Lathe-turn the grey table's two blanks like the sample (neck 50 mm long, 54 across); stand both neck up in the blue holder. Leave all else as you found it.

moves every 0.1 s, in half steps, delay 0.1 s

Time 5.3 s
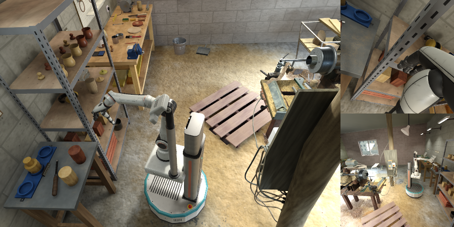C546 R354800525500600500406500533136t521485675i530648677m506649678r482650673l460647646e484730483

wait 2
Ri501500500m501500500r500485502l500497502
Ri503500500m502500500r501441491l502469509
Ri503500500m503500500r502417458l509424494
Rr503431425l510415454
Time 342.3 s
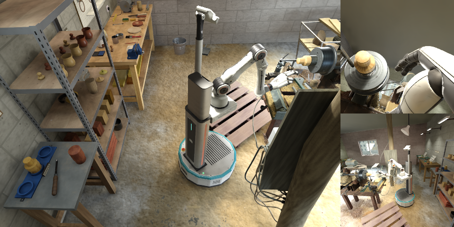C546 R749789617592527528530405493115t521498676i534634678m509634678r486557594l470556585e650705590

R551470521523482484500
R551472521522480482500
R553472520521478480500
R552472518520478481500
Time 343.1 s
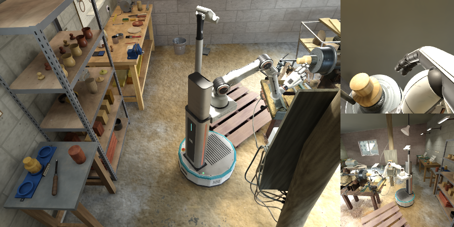C546 R772775628580489559510405469115t521498676i534634678m509634678r486557594l470556585e666727590

R531482513508486480500
R524486508507490483500
R516490505504492487500
R506494504
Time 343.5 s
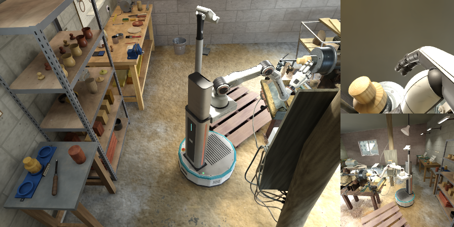C546 R780771632569473567499407463115t521498676i534634678m509634678r486557594l470556585e673743589

hold
hold
R497498499502500499500
hold
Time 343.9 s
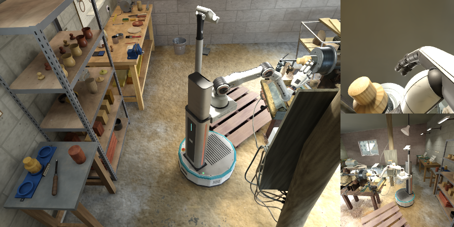C546 R780771632568472568498407463115t521498676i534634678m509634678r486557594l470556585e673743589

R498498501500500500500
hold
R497498499
hold
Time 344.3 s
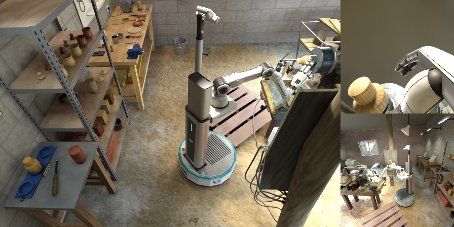C546 R780771632568471568498407462115t521498676i534634678m509634678r486557594l470556585e673744590

hold
hold
hold
hold
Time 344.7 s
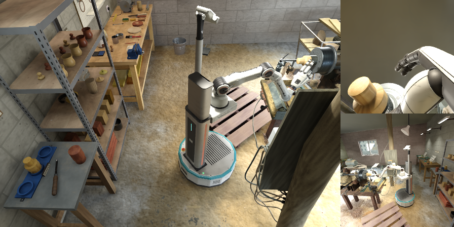C546 R780771632568471568498407462115t521498676i534634678m509634678r486557594l470556585e673744589

hold
hold
hold
hold
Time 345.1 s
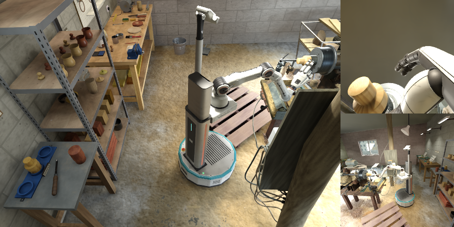C546 R780771632568471568498407462115t521498676i534634678m509634678r486557594l470556585e673744589

hold
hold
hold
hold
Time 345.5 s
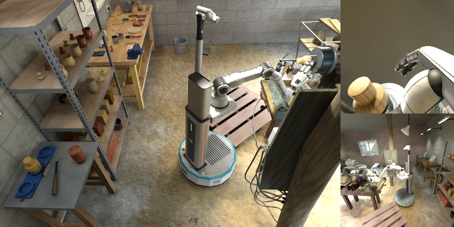C546 R780771632568471568498407462115t521498676i534634678m509634678r486557594l470556585e673744589

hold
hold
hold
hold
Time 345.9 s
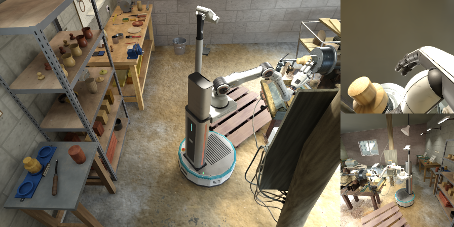C546 R780771632568471568498407462115t521498676i534634678m509634678r486557594l470556585e673744589

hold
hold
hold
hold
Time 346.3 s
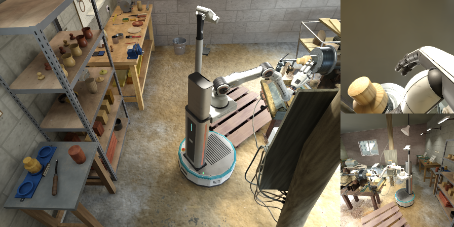C546 R780771632568471568498407462115t521498676i534634678m509634678r486557594l470556585e673744589

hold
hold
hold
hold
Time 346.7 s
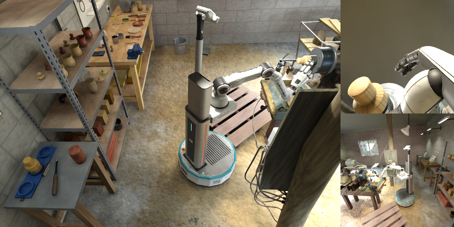C546 R780771632568471568498407462115t521498676i534634678m509634678r486557594l470556585e673744589

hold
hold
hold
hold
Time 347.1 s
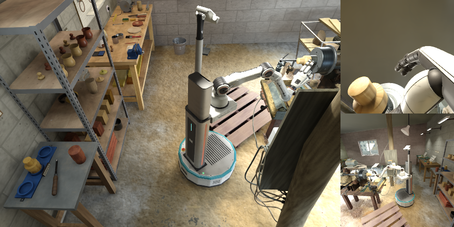C546 R780771632568471568498407462115t521498676i534634678m509634678r486557594l470556585e673744589

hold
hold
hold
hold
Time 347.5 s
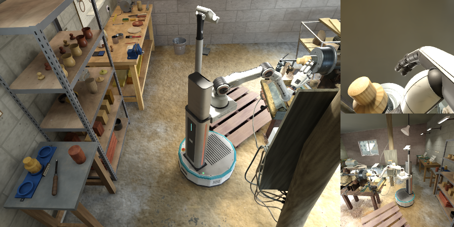C546 R780771632568471568498407462115t521498676i534634678m509634678r486557594l470556585e673744589

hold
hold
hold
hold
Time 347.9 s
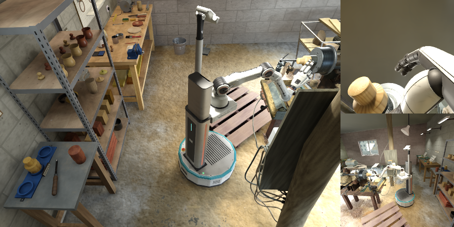C546 R780771632568471568498407462115t521498676i534634678m509634678r486557594l470556585e673744589

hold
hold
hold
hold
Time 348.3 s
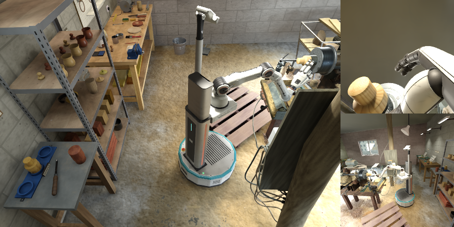C546 R780771632568471568498407462115t521498676i534634678m509634678r486557594l470556585e673744589

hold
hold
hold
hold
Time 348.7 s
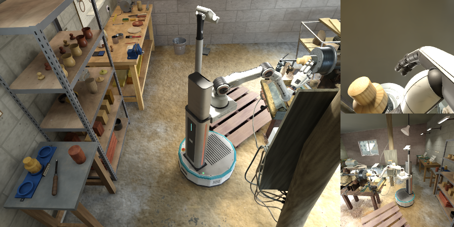C546 R780771632568471568498407462115t521498676i534634678m509634678r486557594l470556585e673744589

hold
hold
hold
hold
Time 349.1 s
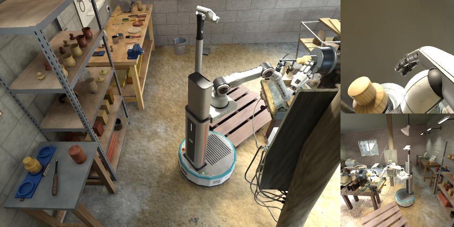C546 R780771632568471568498407462115t521498676i534634678m509634678r486557594l470556585e673744589

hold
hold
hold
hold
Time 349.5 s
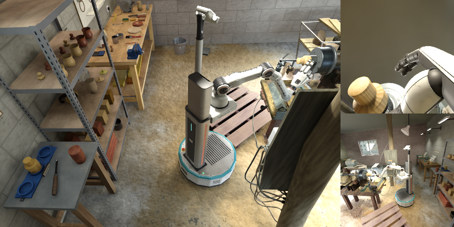C546 R780771632568471568498407462115t521498676i534634678m509634678r486557594l470556585e673744589

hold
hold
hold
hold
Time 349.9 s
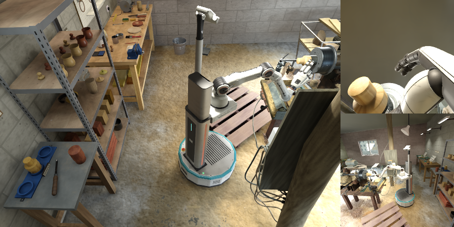C546 R780771632568471568498407462115t521498676i534634678m509634678r486557594l470556585e673744589

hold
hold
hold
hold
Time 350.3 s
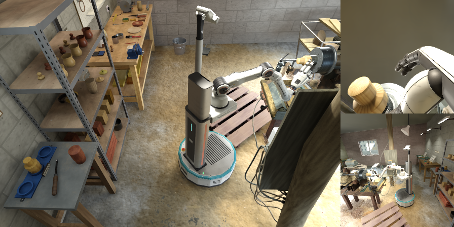C546 R780771632568471568498407462115t521498676i534634678m509634678r486557594l470556585e673744589

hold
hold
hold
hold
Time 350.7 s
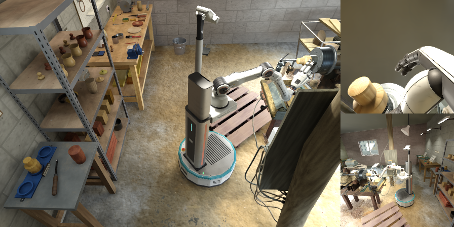C546 R780771632568471568498407462115t521498676i534634678m509634678r486557594l470556585e673744589

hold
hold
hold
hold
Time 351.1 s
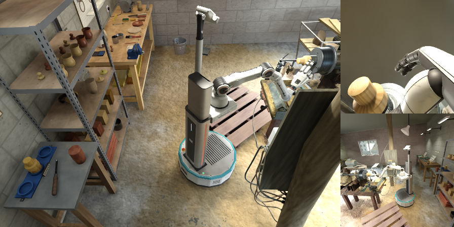C546 R780771632568471568498407462115t521498676i534634678m509634678r486557594l470556585e673744589

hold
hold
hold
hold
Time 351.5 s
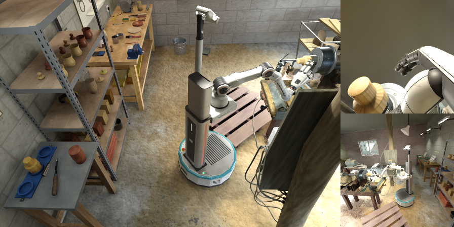C546 R780771632568471568498407462115t521498676i534634678m509634678r486557594l470556585e673744589

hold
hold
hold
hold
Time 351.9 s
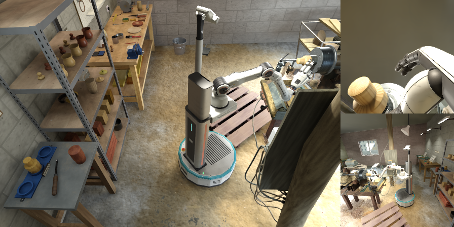C546 R780771632568471568498407462115t521498676i534634678m509634678r486557594l470556585e673744589

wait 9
R499498503
R514500518
R532504536
R546504551
R550500555
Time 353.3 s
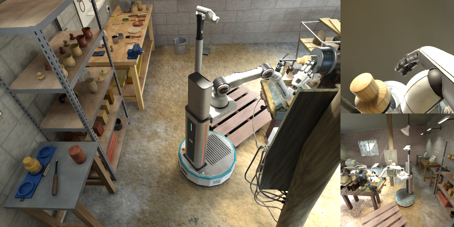C546 R785772637567471568498407462115t521498676i534634678m509634678r486557594l470556585e674751593

R546494551
R537488542
R528486528
R520486521
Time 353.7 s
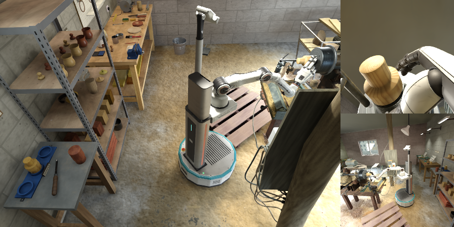C546 R796770647567470568498407462115t521498676i534634678m509634678r486557594l470556585e675761597

R511492512
hold
hold
hold
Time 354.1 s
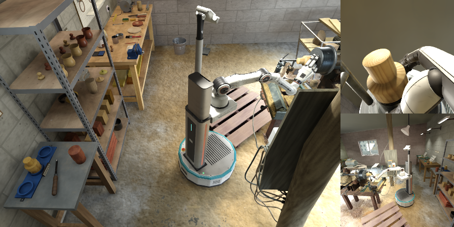C546 R798769650567471568498407462115t521498676i534634678m509634678r486557594l470556585e675762598

hold
hold
R496496500
hold
hold
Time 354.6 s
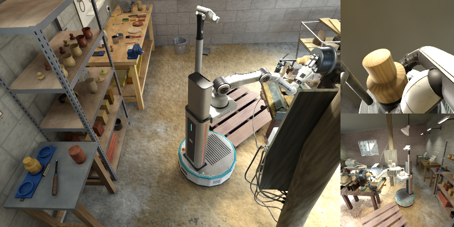C546 R798769650568471568498407462115t521498676i534634678m509634678r486557594l470556585e675761598

hold
Rt500505500i500496500m500497500
R499500498t500507500i500494500m500495500
Rt500507500i500494500m500495500
R497498499t500507500i500494500m500495500
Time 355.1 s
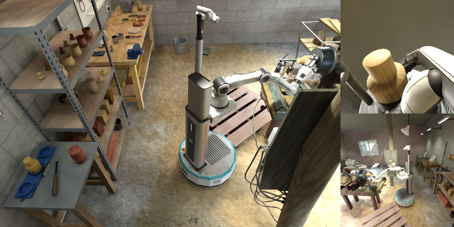C546 R798770650568471568498407462105t522503676i534630678m509631678r486557594l470556585e675762598

Rt500507500i500494500m500495500
Rt500506500i500494500m500495500
Rt500501500i500494500m500495500
Ri500494500m500495500
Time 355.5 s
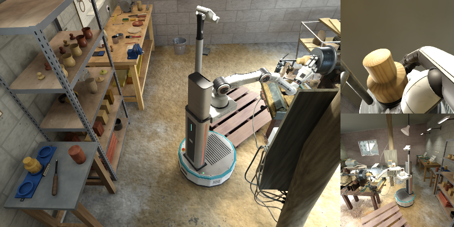C546 R798770650568471568498407462093t521508676i534621678m508624678r486557594l470556585e675762598

Ri500494500m500495500
Ri500495500m500495500
Ri500500501m500495500
R497498499496500502500i500501500m501495500
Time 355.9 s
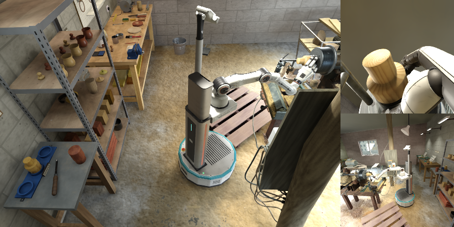C546 R798769650568471568498407462090t521507676i534618678m508618678r486557594l470556585e675762598

R497496499485500501500t500504501i500499500m501500500
R497492499471500501500t500514500i499493499m500495499r500501498l501500498
R497490499463500503500t501525499i499488499m500490498r500500496l501500496
R497490499461500502500t501532497i499484499m499485497r500500496
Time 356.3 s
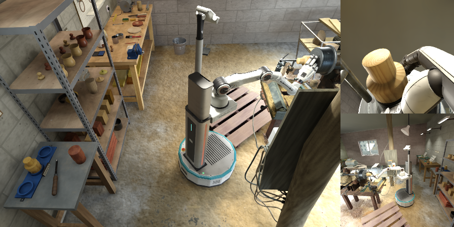C546 R798769650568484571499402479086t523509677i533617678m509617677r486557592l470556583e675753594

R496490497461500502500i499485499m500486498r500500496l501501496
R495490498461500502500t499532497i499484499r500500496l501501496
R496490500462500504500m500486498r500501496
R496490500460500505500r500501496l500501497
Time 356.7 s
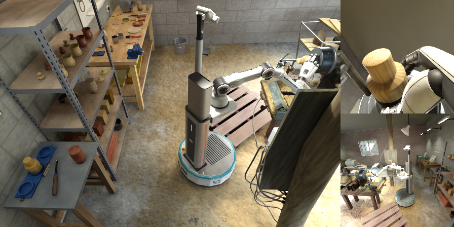C546 R798768650569504573500400506085t523510677i533617678m508616677r486557586l470557578e672741588

R496490500459500503500r500501496l500501497
R496492500461498502500
R496492500462500504500r499501497l500501497
R496492500460500505500
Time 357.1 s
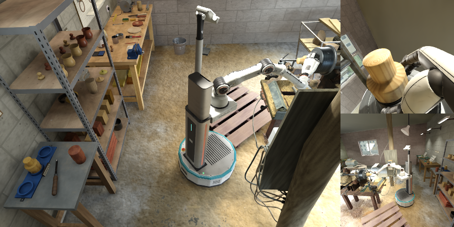C546 R798768650568522570501404529085t523510677i533617678m508617677r486558583l470558575e670733586

R496492500459500503500t499531497r499502498l500501498
R496492500461500502500
R496492500460500505500
R496492502460502505500t498531497r500502498
